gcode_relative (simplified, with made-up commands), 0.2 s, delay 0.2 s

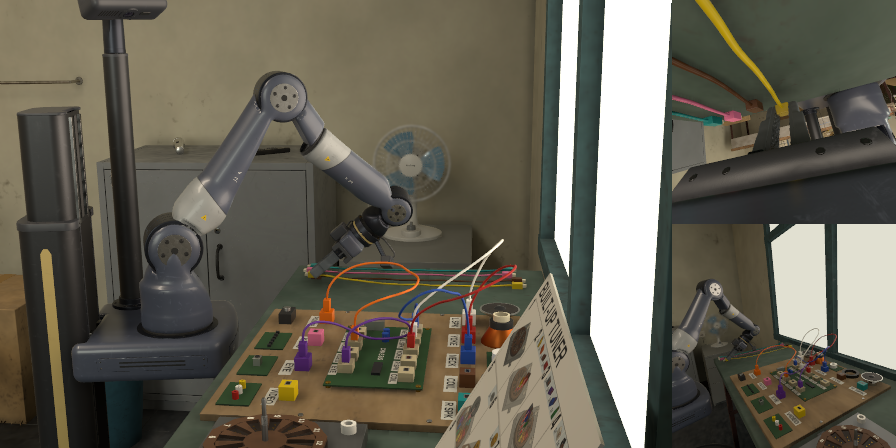R 351 127 810, -75 15 -65, -19 -98 -1, 15. Base. Camera 334 -1703 1317, 3 98 -22, 100 -4 -2

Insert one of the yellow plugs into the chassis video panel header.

G91 G1 X4.0 Y-0.7 Z53.9 A-0.2 B-4.9 C-1.0 S0.0
